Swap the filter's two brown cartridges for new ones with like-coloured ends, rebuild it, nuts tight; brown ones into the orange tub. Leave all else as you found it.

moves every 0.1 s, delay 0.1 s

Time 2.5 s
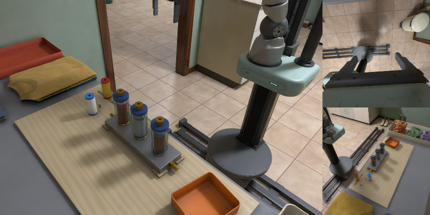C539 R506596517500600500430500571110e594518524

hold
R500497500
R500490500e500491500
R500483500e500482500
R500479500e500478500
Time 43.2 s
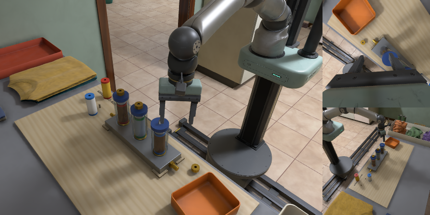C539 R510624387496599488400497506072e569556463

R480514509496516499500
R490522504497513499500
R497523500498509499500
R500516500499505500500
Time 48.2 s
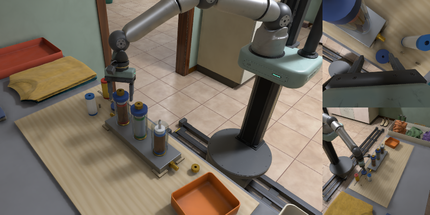C539 R467652450496598481401499515072e545560497

R540472473496502501500e527454493
R539474472496503501500
R538473469496503500500
R535473465496503500500
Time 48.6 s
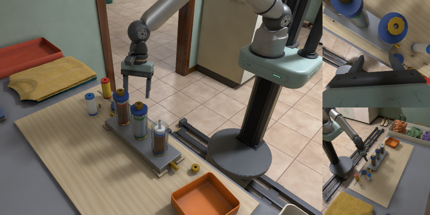C539 R484640437494597475402499519072e556542494

R530473462496503501500
R525473459496502501500
R520474456496502501500
R514475453496503500500
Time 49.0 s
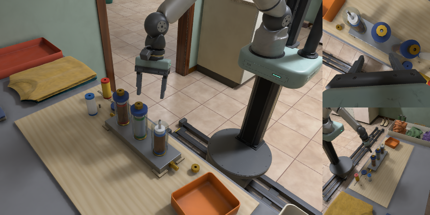C539 R496628420491595470403498523072e565535489

R510476450495503500500
R508480449495503501500
R508488452496503501500
R508500457496502501500
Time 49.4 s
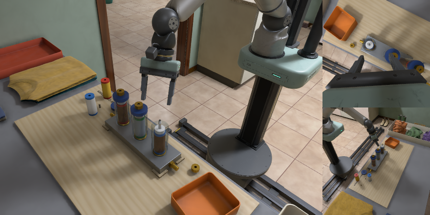C539 R500620398489593464404499528072e569538479

R505517469496502501500
R503534483496502501500
R501541493
R500538498
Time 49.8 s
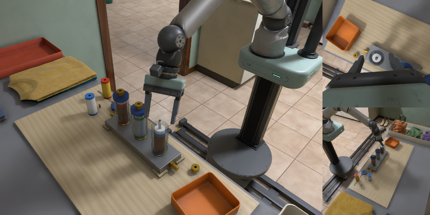C539 R502632389487591460405500530072e567545474

R500528500
R500516501
R500506501
hold
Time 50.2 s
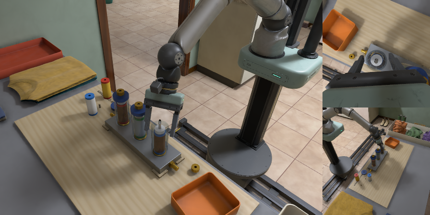C539 R502640389487591460405500530072e565549473

hold
R499500500500500500477
hold
R500500500
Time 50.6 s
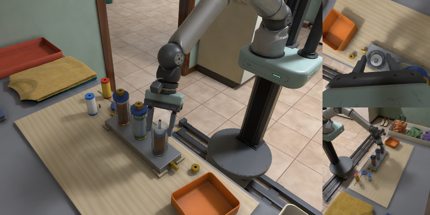C539 R502640389487591460405500530054e565549473

hold
hold
R500500500500500500493
R500500500500500500504
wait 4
R500485500
R500468500
R500455500500501500500
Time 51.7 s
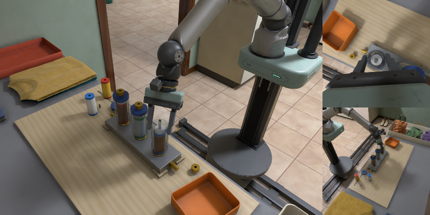C539 R502633389487591460405500530054e567546474

R500450500
R500447500500502500500
R500446500500502500500
R501448499500502500500
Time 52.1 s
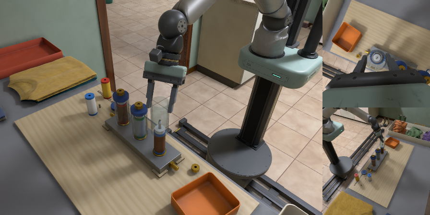C539 R502611389486591460405500532054e571538476

R502453498500503500500
R507468494500503500500
R512486489500502500500
R511500488500502500500
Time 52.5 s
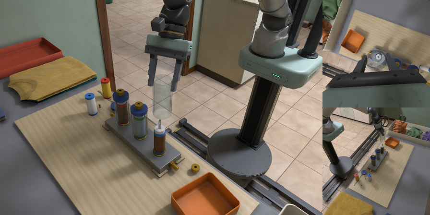C539 R505597386485591461407500536054e575535475

R509508490500503500500
R510520485500503500500
R511529477499502500500
R508534468500502500500
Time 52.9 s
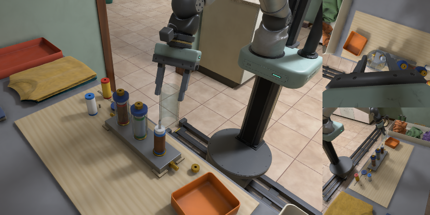C539 R509605379483591461408500540054e577538471

R502535464500503500500
R500540467500503500500
R500545476499502500500
R500548484499502500500
